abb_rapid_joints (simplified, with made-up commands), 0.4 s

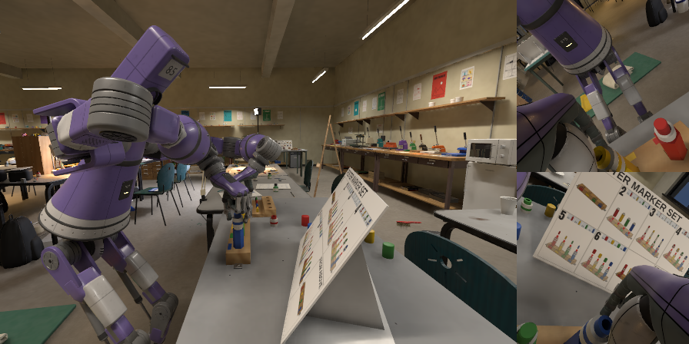R joints -51 147 69 125 54 -86 114, 474 -84 948, 0 0 -100, 95 -30 0, 24, tips 15 20 124, 15 74 125, 6 43 70, -10 42 61. L joints 107 24 -82 80 115 -106 -108, 444 73 947, 0 1 -100, 98 21 0, 15, tips 15 -25 124, 16 -66 125, 7 -45 63, -10 -43 56. Torso joints 421. Base. Camera 649 -716 1181, -17 97 -15, 99 17 -1
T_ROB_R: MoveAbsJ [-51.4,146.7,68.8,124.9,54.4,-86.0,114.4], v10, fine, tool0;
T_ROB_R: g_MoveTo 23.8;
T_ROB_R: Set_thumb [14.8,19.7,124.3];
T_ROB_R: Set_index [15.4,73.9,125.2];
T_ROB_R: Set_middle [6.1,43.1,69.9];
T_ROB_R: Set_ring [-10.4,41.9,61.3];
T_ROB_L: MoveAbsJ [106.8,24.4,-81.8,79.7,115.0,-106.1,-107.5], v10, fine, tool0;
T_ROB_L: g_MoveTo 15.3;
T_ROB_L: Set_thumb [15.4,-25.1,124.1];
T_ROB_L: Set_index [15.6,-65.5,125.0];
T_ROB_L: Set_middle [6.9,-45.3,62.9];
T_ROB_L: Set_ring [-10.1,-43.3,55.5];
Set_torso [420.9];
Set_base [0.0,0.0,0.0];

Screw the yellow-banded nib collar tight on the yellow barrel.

T_ROB_R: MoveAbsJ [-51.1,146.5,69.0,124.8,55.0,-85.9,113.8], v10, fine, tool0;
T_ROB_R: g_MoveTo 25.0;
T_ROB_R: Set_thumb [15.0,19.4,124.3];
T_ROB_R: Set_index [15.4,74.4,125.2];
T_ROB_R: Set_middle [6.1,43.2,74.1];
T_ROB_R: Set_ring [-10.4,40.8,65.4];
T_ROB_L: MoveAbsJ [106.8,24.4,-81.9,79.8,115.0,-106.1,-107.5], v10, fine, tool0;
T_ROB_L: g_MoveTo 0.0;
T_ROB_L: Set_thumb [16.4,-42.1,120.1];
T_ROB_L: Set_index [17.2,-49.9,120.8];
Set_base [0.2,0.3,0.0];
